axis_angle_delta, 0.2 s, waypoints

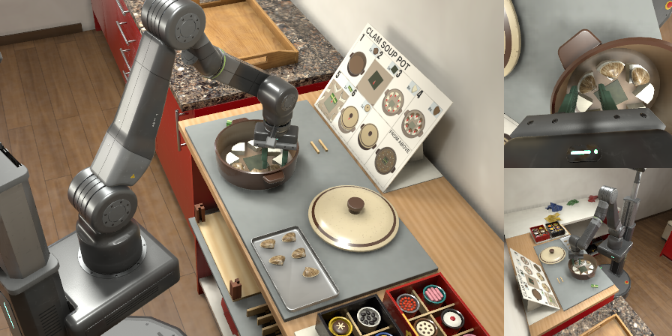R 527 -86 55, 0 0 -100, -64 77 0, 39. Base. Camera -408 -944 1179, 52 53 -67, 72 -69 2

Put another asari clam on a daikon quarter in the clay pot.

position: -0.1 -0.2 3.3; rotation: -0.30 0.26 -0.92 0.1
base: 0.0 0.0 0.0
